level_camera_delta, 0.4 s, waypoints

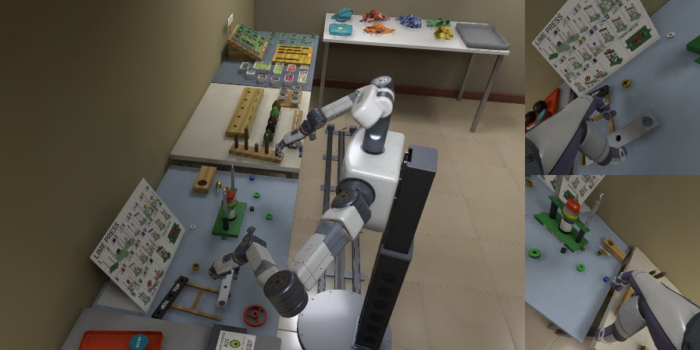R 152 1141 1620, 0 100 5, -100 0 5, 81, tips 15 -1 124, 24 95 125, 6 95 125, -10 40 66, -21 39 59. L -115 1267 1004, 0 100 0, 100 0 -10, 60, tips 15 -9 124, 24 -84 126, 6 -84 126, -10 -40 66, -21 -39 59. Base. Camera 2088, 1 62 79, 100 -2 0

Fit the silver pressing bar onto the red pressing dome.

R500500500500500499499t500500500i500501500m500501500r500500500l501500500 L500503498500500500498t500497500i500502500m500502500r500500500l500500500 B500500500
